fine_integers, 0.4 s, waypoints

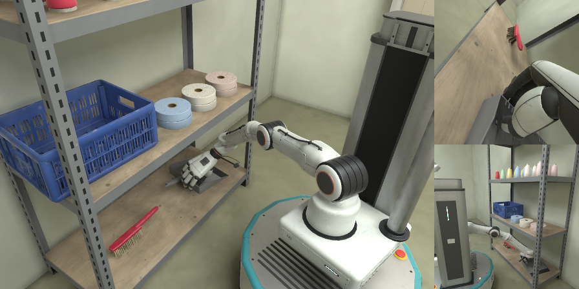R 74 -726 130, 16 -33 -93, 99 10 14, 26, tips 21 43 177, 30 90 178, 6 91 178, -18 91 173, -39 94 155. Camera 852 365 1294, -54 -63 -56, -77 64 2
7385,-72551,13006,18938,20383,-1871,2605,2104,4311,17654,2972,9016,17816,583,9074,17837,-1759,9092,17276,-3922,9424,15511

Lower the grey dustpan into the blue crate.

7369,-72570,12990,18942,20375,-1890,1499,2104,4893,17654,2972,8438,17820,585,8430,17840,-1759,8561,17277,-3923,8890,15511
